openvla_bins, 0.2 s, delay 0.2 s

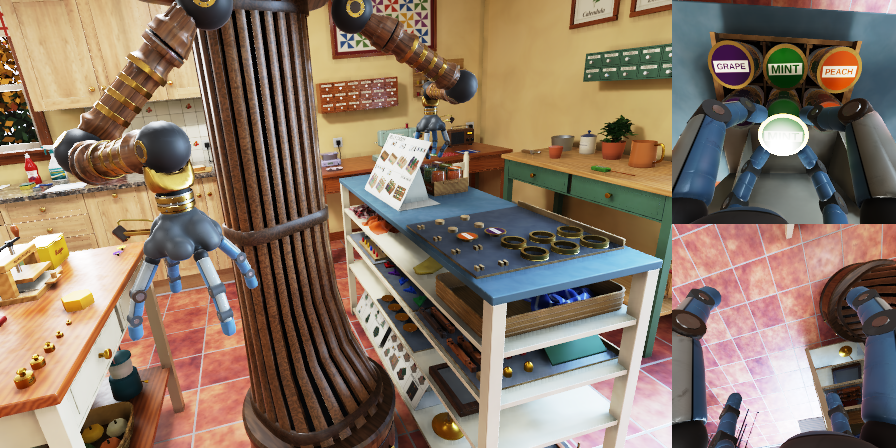R -249 144 721, 9 94 33, 73 -28 62, 195, tips 0 -110 179, 109 0 179, 0 109 179, -109 0 179. L 444 -328 1854, 8 94 32, 88 8 -47, 63, tips 0 40 178, 42 0 178, 0 -42 179, -41 0 178. Base. Camera 505, -9 -94 -33

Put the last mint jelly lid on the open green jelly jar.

128 128 128 128 128 128 255 128 128 128 128 128 128 128 128 128 128 128 128 128 128 128 128 128 128 63 128 128 128 128 128 128 128 128 128 128 128 128 128 128 128
